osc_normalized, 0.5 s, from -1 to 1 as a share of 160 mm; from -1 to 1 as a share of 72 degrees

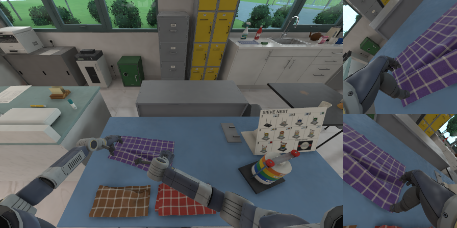R 427 44 864, 0 0 -100, 98 -22 0, 79, tips 15 0 125, 21 94 126, 4 95 125, -13 94 122, -28 94 107. L 546 356 833, 1 -1 -100, -96 26 -1, 77, tips 15 -1 124, 21 -91 126, 4 -95 125, -13 -94 122, -28 -95 107. Base. Head 0 44. Camera 115 2 1562, 72 0 -70, 0 -100 0

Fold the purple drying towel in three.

[0.008, -0.019, 0.091, 0.005, 0.001, 0.068, -0.37, 0.000, 0.035, 0.000, 0.000, -0.042, 0.002, 0.000, -0.041, 0.000, 0.000, -0.031, 0.000, 0.000, -0.026, 0.007, -0.098, 0.018, -0.007, -0.001, -0.001, 0.034, -0.28, 0.001, -0.053, 0.001, -0.001, 0.045, 0.001, 0.000, 0.050, 0.001, 0.000, 0.040, 0.000, -0.001, 0.040, 0.007, 0.000, 0.000, 0.000, 0.000, 0.000]
